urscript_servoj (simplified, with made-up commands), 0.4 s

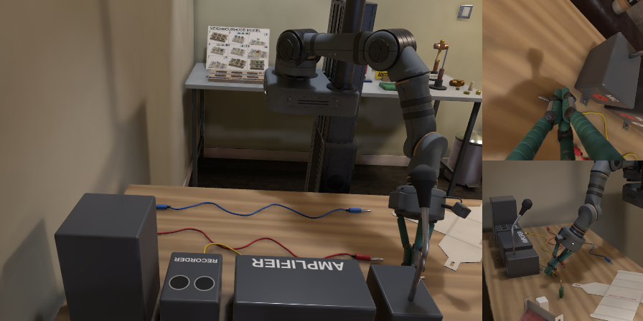R joints -84 -44 74 79 103 -31 47, -147 657 17, 13 57 -81, 18 79 58, 2. Torso joints 788. Base. Camera 234 1310 588, -1 -91 -43, -100 -1 5
servoj([-1.4737, -0.7609, 1.2998, 1.3734, 1.7952, -0.5440, 0.8284])
rq_move(251)
set_torso([0.788])
set_base([0.000, 0.000, 0.0000])

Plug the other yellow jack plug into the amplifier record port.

servoj([-1.3137, -0.9545, 1.2603, 1.4330, 1.6404, -0.5757, 0.9611])
rq_move(255)
